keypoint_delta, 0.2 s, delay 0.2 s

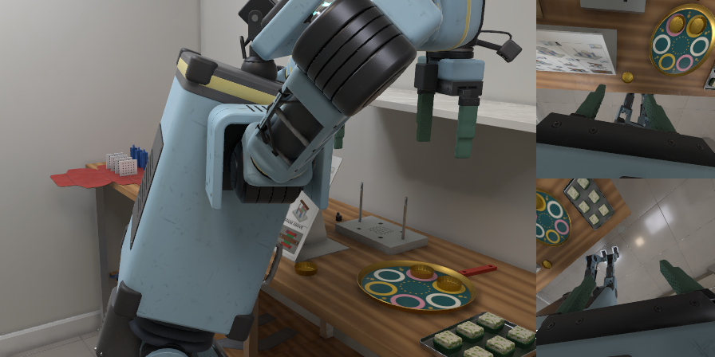R 260 162 847, 0 100 0, 20 0 -98, 110. L 157 274 1417, 0 100 1, 42 1 -91, 66. Base. Camera 603, 0 25 97, 100 -2 0

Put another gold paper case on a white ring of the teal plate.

R500500500 L500500500 B504570534
